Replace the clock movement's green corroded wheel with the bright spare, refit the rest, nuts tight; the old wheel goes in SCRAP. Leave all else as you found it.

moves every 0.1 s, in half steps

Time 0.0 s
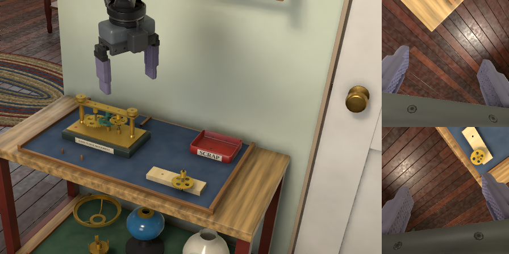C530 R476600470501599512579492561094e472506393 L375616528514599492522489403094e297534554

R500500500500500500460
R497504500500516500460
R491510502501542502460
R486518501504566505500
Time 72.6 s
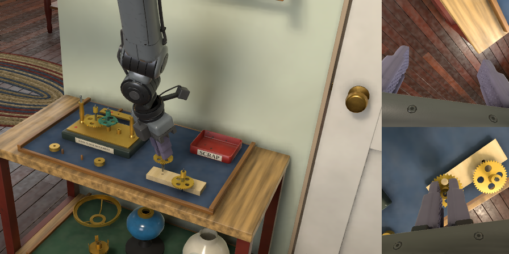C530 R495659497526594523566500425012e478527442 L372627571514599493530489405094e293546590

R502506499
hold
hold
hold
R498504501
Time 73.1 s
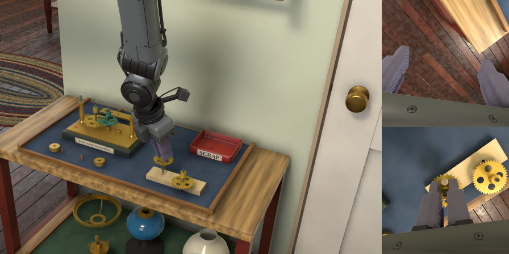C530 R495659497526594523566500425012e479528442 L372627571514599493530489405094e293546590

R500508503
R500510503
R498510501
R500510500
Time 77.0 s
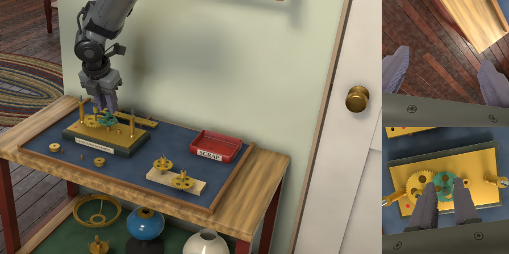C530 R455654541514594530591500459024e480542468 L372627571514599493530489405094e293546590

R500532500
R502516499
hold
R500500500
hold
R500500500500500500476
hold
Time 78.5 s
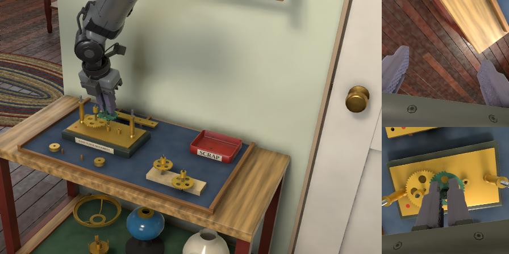C530 R455652541514594530591500459012e480542467 L372627571514599493530489405094e293546590

R506454501502500499500
R519446498505504496500
R542446493507508492500
R574458491511514489500
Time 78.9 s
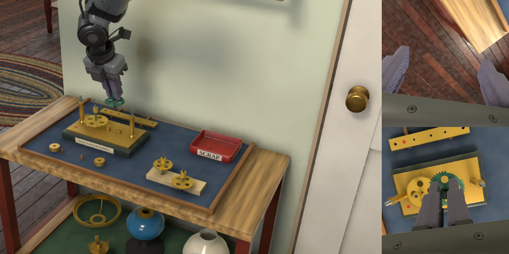C530 R462640541519592534589498455012e481536461 L372627571514599493530489405094e293546590

R594476488515518486500
R603494486517520482500
R604504488519520483500
R604514488519520483500
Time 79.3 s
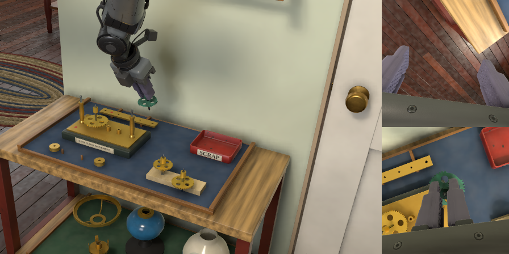C530 R484639538535584541581494442012e480532452 L372627571514599493530489405094e293546590

R605518485521518481500
R601524488522518483500
R600528486522518486500
R597532488522516486500
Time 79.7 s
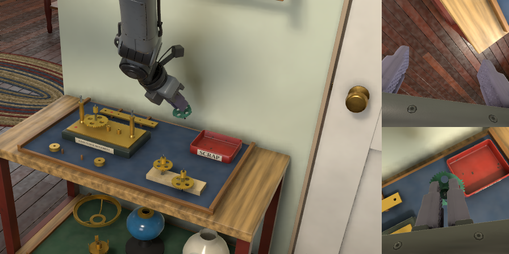C530 R507644535551572547572495430012e480534451 L372627571514599493530489405094e293546590

R594536488522514486500e499534528
R587542489522512486500
R575542490519510488500
R550542492512508493500
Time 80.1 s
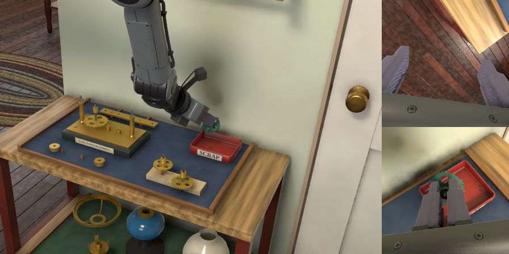C530 R523652532560561552566499425012e479543457 L372627571514599493530489405094e293546590

R525532496508504497500
R509516498503502498500
R503504500
hold
hold
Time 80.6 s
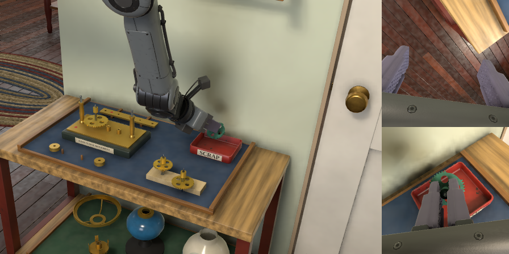C530 R527656531563558552564500423012e478547460 L372627571514599493530489405094e293546590

R497518500
R498534497
R495538496
R497532500
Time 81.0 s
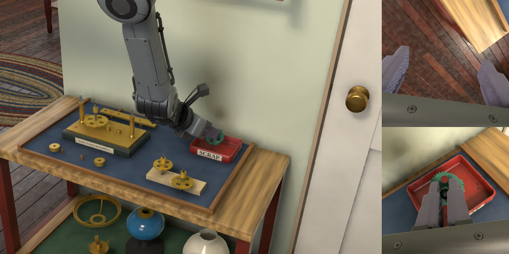C530 R526662531563558552564500423012e477552463 L372627571514599493530489405094e293546590

R500520500
hold
hold
hold
hold
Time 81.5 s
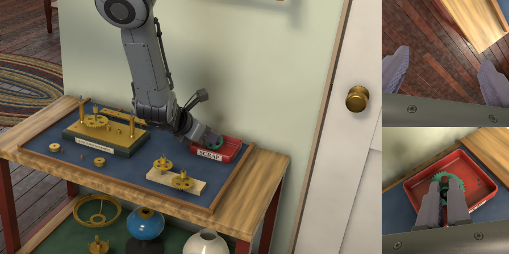C530 R526664531563558552564500423012e476554464 L372627571514599493530489405094e293546590

R500500500500500500518
hold
hold
hold
hold
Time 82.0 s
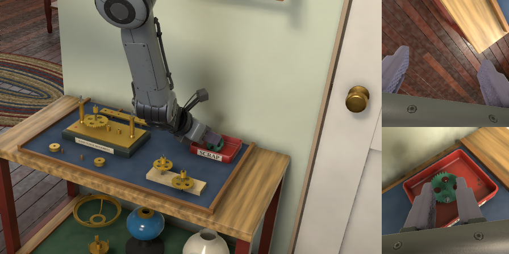C530 R526664531563558552564500423030e476554464 L372627571514599493530489405094e293546590

hold
R500488500
R500466500
R499454496500500503500
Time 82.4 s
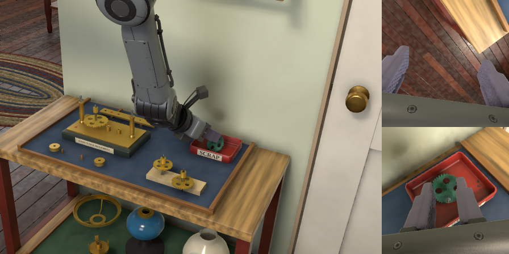C530 R526661531563558552564500423030e477551462 L372627571514599493530489405094e293546590

R496458488498500504500
R488468469492500509500
R478478441485500517500
R470486422480498523500
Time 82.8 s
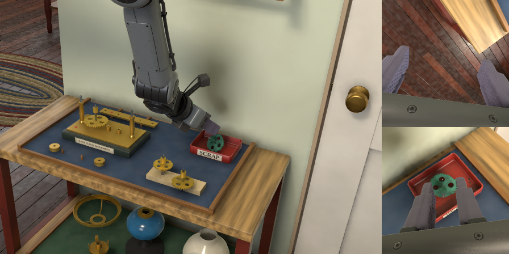C530 R524654526560563549564500423030e479540453 L372627571514599493530489405094e293546590

R466494410478498527500
R464498407476498528500
R460500405476498528500
R461502406476498528500
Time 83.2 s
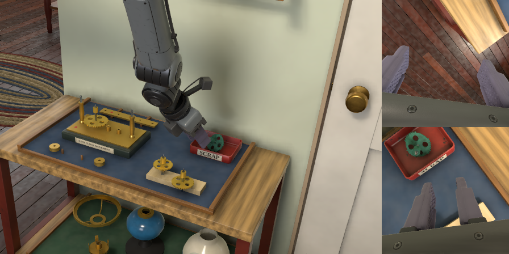C530 R515652504543583536565500424030e478528442 L372627571514599493530489405094e293546590

R465504408478500527500
R469506420480500523500
R475504441485500517500
R484502467490498510500
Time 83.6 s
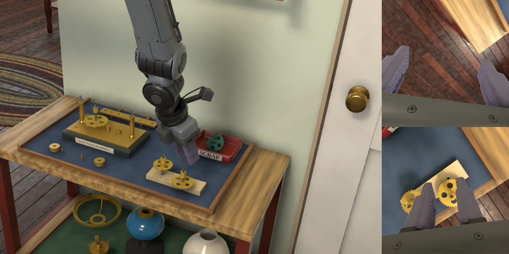C530 R509653488529592525565500424030e477521437 L372627571514599493530489405094e293546590

R495502486
R500502497498500501500
hold
hold
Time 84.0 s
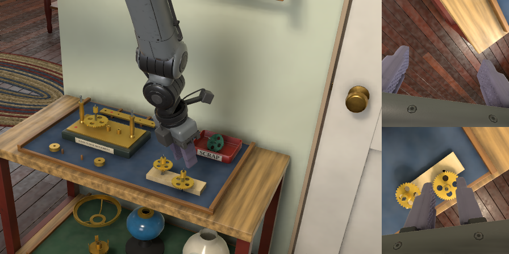C530 R508654485526594522566500425030e477521437 L372627571514599493530489405094e293546590

hold
R498522501
R497544500
R497552500
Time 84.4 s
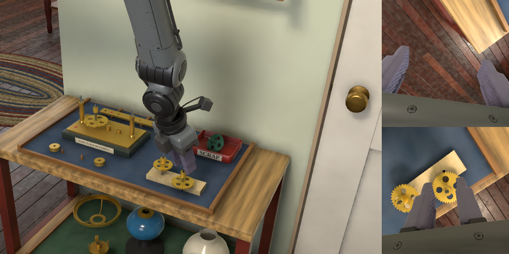C530 R507660485526594522566500425030e478524439 L372627571514599493530489405094e293546590

R499544498
R500524500
R499508498
hold
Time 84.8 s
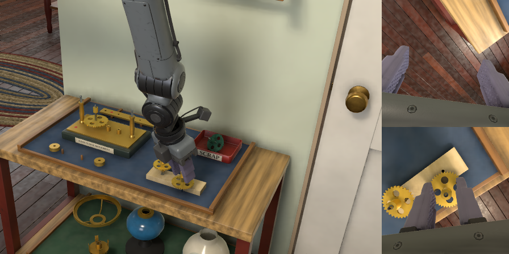C530 R507664485526594522566500425030e478529442 L372627571514599493530489405094e293546590

hold
R500500500501500502470
hold
hold
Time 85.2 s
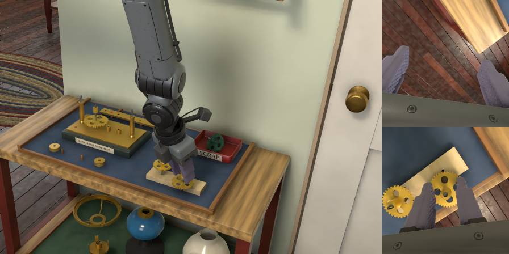C530 R507664485525594523566501425023e478529442 L372627571514599493530489405094e293546590

hold
hold
hold
R501496502
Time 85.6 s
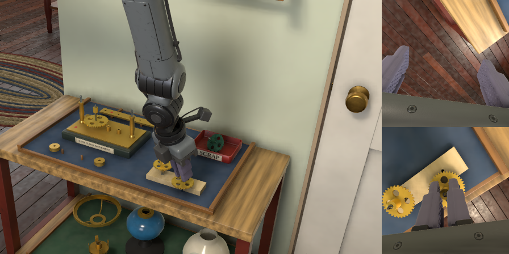C530 R507664485525594523566501425012e478529442 L372627571514599493530489405094e293546590

R501478502
R498456504
R487436513500496500500
R474424528500494500500e487456460
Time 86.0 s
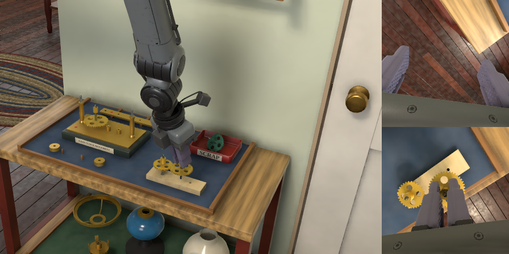C530 R505653487525594523567500426012e477522438 L372627571514599493530489405094e293546590

R458428547500490500500e486468465
R444440561498486501500
R434454568498484501500
R432466572500484500500
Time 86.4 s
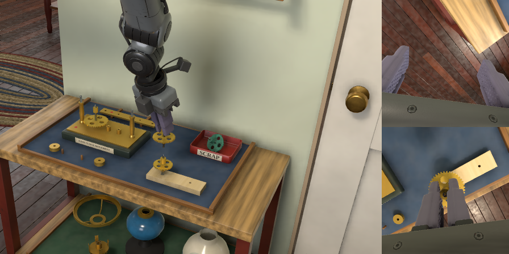C530 R493641501522594525574500433012e475517433 L372627571514599493530489405094e293546590

R430476576500484500500
R429482578498482501500
R427490579500482500500
R427496579500482500500
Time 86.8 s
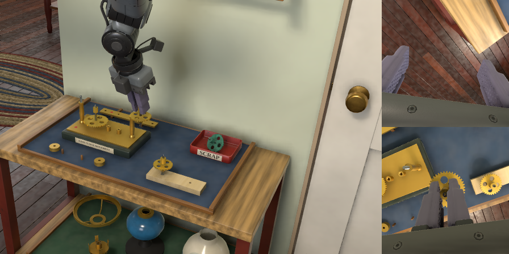C530 R477638518519594527583500444012e478523440 L372627571514599493530489405094e293546590

R426502577501482502500
R429508578501484502500
R429520578502484499500
R432530572502484499500e504550580
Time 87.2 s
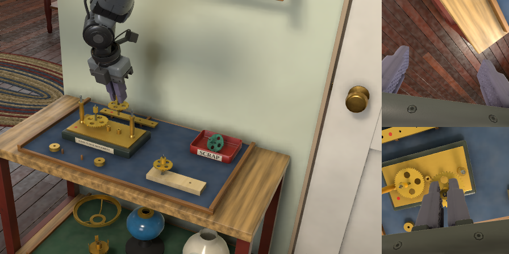C530 R461641535515594530589500455012e481533454 L372627571514599493530489405094e293546590

R449540555500488500500
R468546534500492500500
R483548513
R494540502
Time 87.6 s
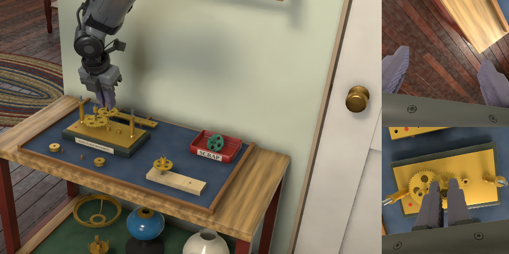C530 R455651541514594531591500459012e480542466 L372627571514599493530489405094e293545590

R500522500
hold
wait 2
R501502502
R501506502
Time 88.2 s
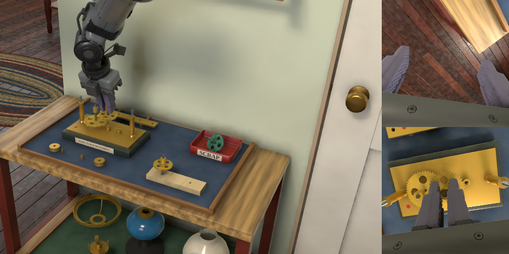C530 R455653541514594531591500459012e480543467 L372627571514599493530489405094e293546590

R500510500
R500510500
R502510499
R500510500
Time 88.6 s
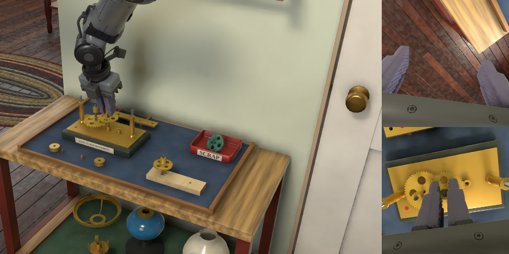C530 R455655541514594531591500459012e480544467 L372627571514599493530489405094e293546590

R500510500
R500508500
R500506500
hold
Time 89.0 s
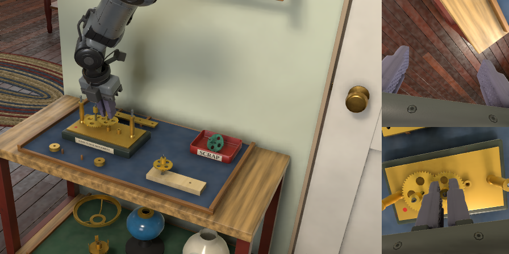C530 R455657541514594531591500459012e479545468 L372627571514599493530489405094e293546590

hold
R500500500500500500512
hold
hold
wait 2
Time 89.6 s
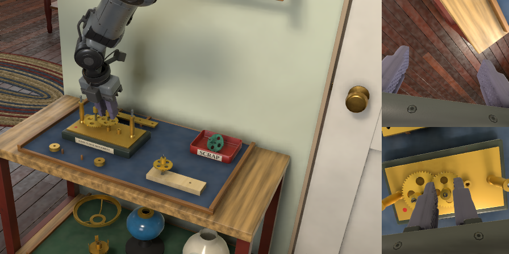C530 R455657541514594531591500459024e479545468 L372627571514599493530489405094e293546590

hold
R500496500
R500476500
R503452498
